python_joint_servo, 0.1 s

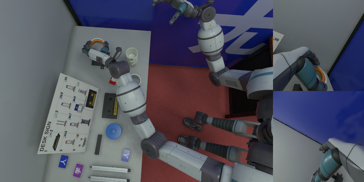R joints 35 17 40 120 -102 59 -127, 644 -450 1120, 56 82 13, 82 -57 4, 119, tips 21 -14 152, 30 130 154, 6 130 155. L joints 78 2 -47 75 0 -45 99, 963 -227 965, 44 -74 -51, -89 -42 -16, 78, tips 24 -7 154, 30 -97 155, 6 -114 155. Torso joints 419. Camera 572 148 1847, 8 -21 -98, -94 -34 0
right.servo_j([0.612, 0.297, 0.700, 2.102, -1.781, 1.023, -2.215])
right.gripper.move(0.119)
right.move_thumb(0.021, -0.014, 0.152)
right.move_index(0.030, 0.130, 0.154)
right.move_middle(0.006, 0.130, 0.155)
left.servo_j([1.362, 0.027, -0.812, 1.311, 0.001, -0.787, 1.735])
left.gripper.move(0.078)
left.move_thumb(0.024, -0.007, 0.154)
left.move_index(0.030, -0.097, 0.155)
left.move_middle(0.006, -0.114, 0.155)
torso.move(0.419)

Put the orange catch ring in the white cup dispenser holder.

left.servo_j([1.363, 0.027, -0.811, 1.308, 0.007, -0.788, 1.734])
left.gripper.move(0.102)
left.move_thumb(0.022, 0.004, 0.154)
left.move_index(0.030, -0.114, 0.155)
left.move_middle(0.005, -0.129, 0.155)
